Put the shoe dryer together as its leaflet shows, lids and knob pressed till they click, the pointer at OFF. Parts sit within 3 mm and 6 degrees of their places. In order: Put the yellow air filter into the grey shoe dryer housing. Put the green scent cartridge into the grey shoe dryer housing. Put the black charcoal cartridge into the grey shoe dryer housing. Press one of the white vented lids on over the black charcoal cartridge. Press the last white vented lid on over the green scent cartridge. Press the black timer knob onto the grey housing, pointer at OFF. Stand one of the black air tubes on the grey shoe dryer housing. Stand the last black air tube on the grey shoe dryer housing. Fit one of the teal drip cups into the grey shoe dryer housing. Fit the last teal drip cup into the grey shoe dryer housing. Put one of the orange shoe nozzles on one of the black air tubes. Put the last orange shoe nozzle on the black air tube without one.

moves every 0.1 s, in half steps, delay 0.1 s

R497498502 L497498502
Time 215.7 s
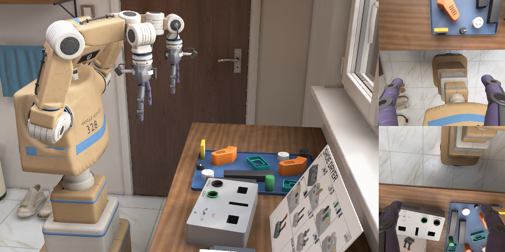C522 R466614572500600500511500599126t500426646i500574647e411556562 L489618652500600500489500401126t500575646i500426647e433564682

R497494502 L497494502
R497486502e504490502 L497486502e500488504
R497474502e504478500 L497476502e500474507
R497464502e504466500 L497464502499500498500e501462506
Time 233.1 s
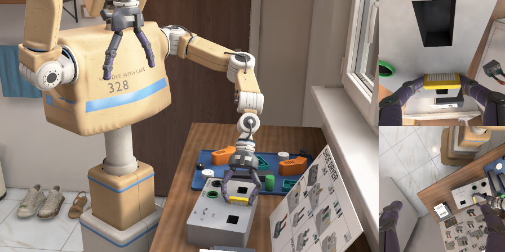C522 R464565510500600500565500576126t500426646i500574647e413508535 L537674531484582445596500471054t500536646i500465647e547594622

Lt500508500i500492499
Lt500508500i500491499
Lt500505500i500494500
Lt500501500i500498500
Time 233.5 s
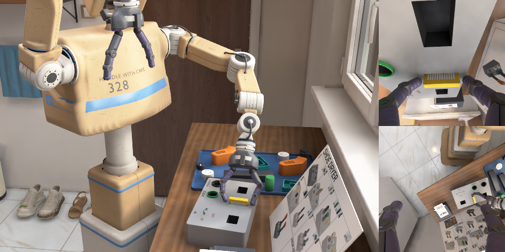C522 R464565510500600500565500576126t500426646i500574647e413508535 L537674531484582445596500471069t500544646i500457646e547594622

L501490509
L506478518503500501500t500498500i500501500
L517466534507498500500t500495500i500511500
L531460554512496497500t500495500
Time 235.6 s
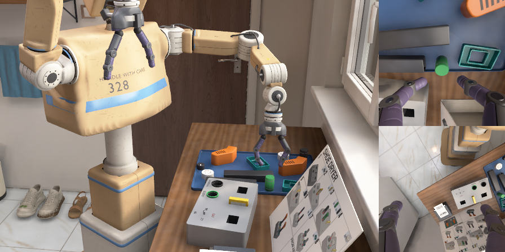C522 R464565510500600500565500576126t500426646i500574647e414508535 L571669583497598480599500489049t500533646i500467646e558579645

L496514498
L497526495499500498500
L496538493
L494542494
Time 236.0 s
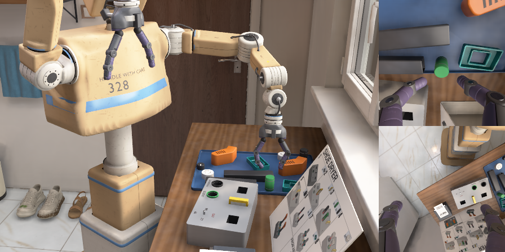C522 R464565510500600500565500576126t500426646i500574647e414508535 L572672582498598480599500488049t500533646i500467646e557581643

L495536496
L496526498t500493500i500507500
L497514499t500488500i500512500
L497506499t500488500i500512500
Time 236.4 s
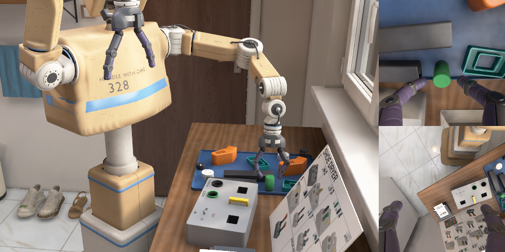C522 R464565510500600500565500576126t500426646i500574647e414508535 L571681581498598480599500488047t500532646i500468647e556586641

Lt500488500i500512500
Lt500497499i500505499
Lt500487495i500520492
Lt500477489i500535482
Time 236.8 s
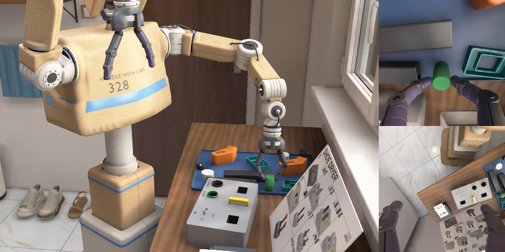C522 R464565510500600500565500576126t500426646i500574647e414508535 L571682581498598479599500488028t500522647i500477647e556587641

L498492501t500472486i500539478
L498472501t500471486i500540478
L495450499
L480424489500498500500
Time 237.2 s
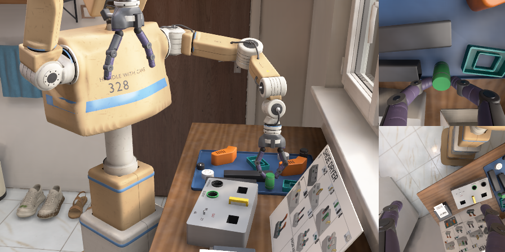C522 R464565510500600500565500576126t500426646i500574647e414508535 L571679581498598479599500489025t500520645i500479646e556586641

L459410477t500473487
L435412459500496500500
L415430445501496502500e487462454
L404448438501496502500
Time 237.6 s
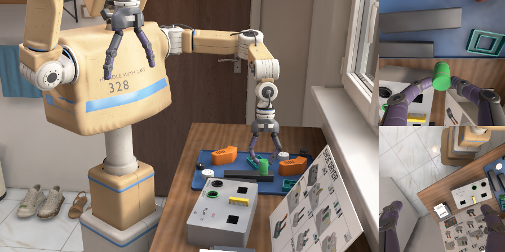C522 R464565510500600500565500576126t500426646i500574647e414508535 L562662574499598479600499491025t500520645i500479646e557577641

L398462434501496502500
L394474432501496502500
L394482432500496500500
L394494432500496500500
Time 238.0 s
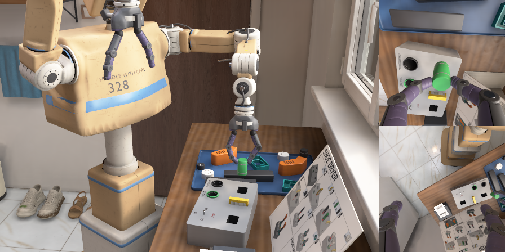C522 R464565510500600500565500576126t500426646i500574647e414508535 L541655560499598479600500494025t500520645i500479646e552573628

L400504435500496500500
L416512447
L439516462498498501500
L461520476
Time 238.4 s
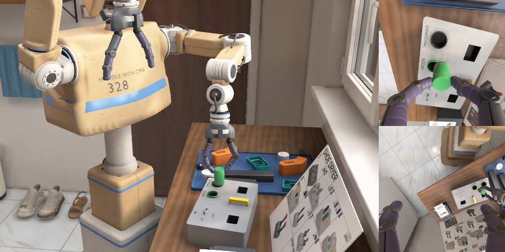C522 R463565510500600500565500576126t500426646i500574647e414508535 L522657547500598480600500496024t500520645i500479646e542575611

L481518490
L493510500
L497502502
hold
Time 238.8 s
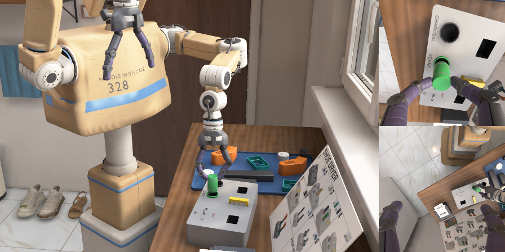C522 R464565510500600500565500576126t500426646i500574647e414508535 L518660545499598479600500497024t500520645i500479646e538578607

hold
L499498503
L499502503
L501506502
L501508502
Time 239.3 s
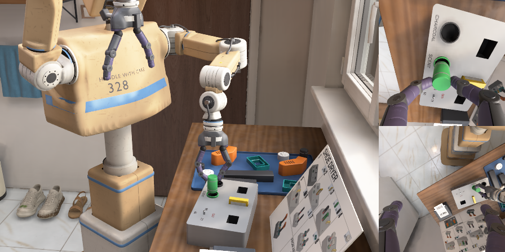C522 R464565510500600500565500576126t500426646i500574647e413508535 L518661544499598479600500497024t500520645i500479646e538578607

L499508503
L498508504
L498508504
L499508503
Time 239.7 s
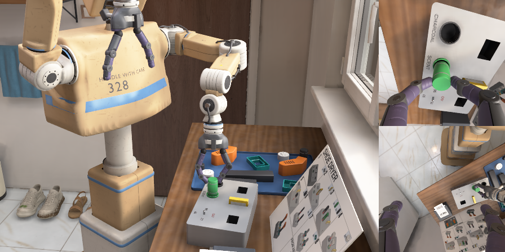C522 R464565510500600500565500576126t500426646i500574647e413508535 L518663544499598479600500497024t500520645i500479646e538579607

L499508503
L499508503
L498508501
L498508501
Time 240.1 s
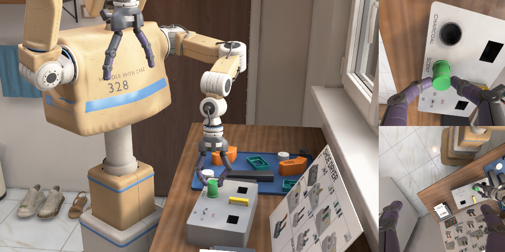C522 R464565510500600500565500576126t500426646i500574647e413508535 L518666544499598479600500497024t500520645i500479646e537581606

L499508503
L499508503
L499508503
L499508503
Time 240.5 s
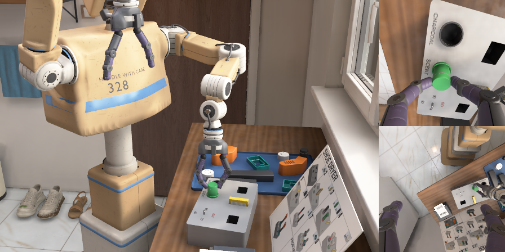C522 R464565510500600500565500576126t500426646i500574647e413508535 L518668544499598479600500497024t500520645i500479646e537582606

L499508503
L499508503
L499508503e495500491
L498508501
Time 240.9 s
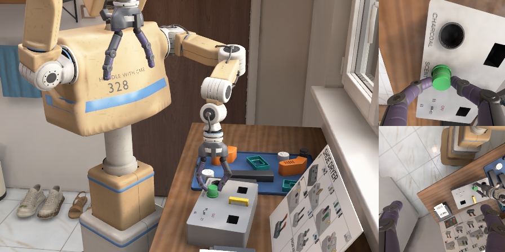C522 R464565510500600500565500576126t500426646i500574647e414508535 L518671544499598479600500497024t500520645i500479646e537584606

L499506503500500500500
L499506503
L499508503
L499510503
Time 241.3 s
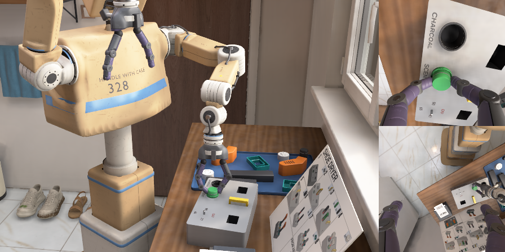C522 R464565510500600500565500576126t500426646i500574647e414508535 L518673544499598479600500497024t500520645i500479646e536584606

L499508503
L499496503
hold
hold
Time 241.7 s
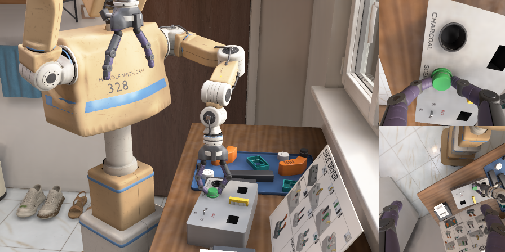C522 R464565510500600500565500576126t500426646i500574647e414508535 L518673544499598479600500497024t500520645i500479646e536585606

hold
hold
hold
Lt500484494i500524491
Lt500498500i500503500
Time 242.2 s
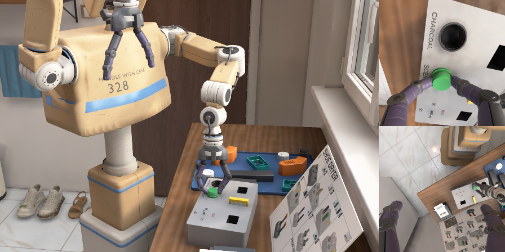C522 R464565510500600500565500576126t500426646i500574647e414508535 L518673544499598479600500497024t500520645i500479646e536584606

Lt500502500i500498500
Lt500504500i500497500
Lt500507499i500494499
Lt500508500i500493500
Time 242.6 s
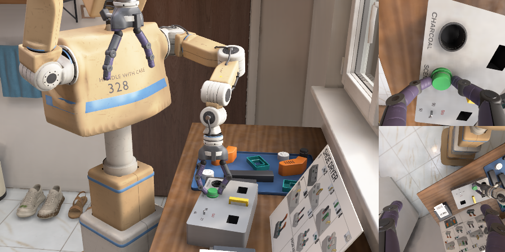C522 R464565510500600500565500576126t500426646i500574647e414508535 L518673544499598479600500497030t500523646i500476646e536584606

Lt500506500
Li500497501
L501490506500498500500i500499500
L507472512
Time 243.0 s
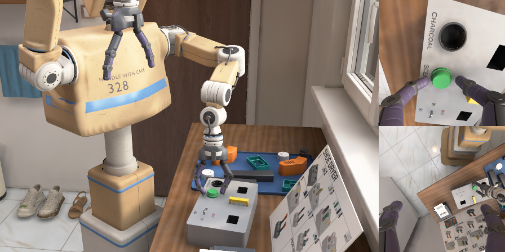C522 R464565510500600500565500576126t500426646i500574647e414508535 L518673544499598479600500497044t500531645i500470647e536584606

L520456527500496500500t500503501i500497500
L542448549500490500500
L565452569503486501500
L577460582503484501500t500501500
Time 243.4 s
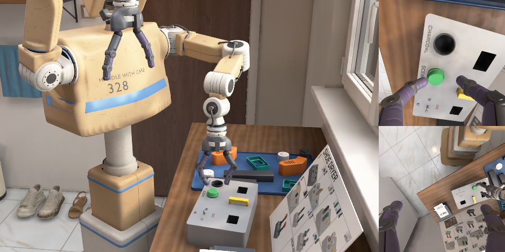C522 R463565510500600500565500576126t500426646i500574647e414508535 L523665550500598479600500501048t500533646i500468647e542580612

L586470589503482501500
L589478590501482502500
L589486590503480501500e537488592
L588490588502480499500e529488590
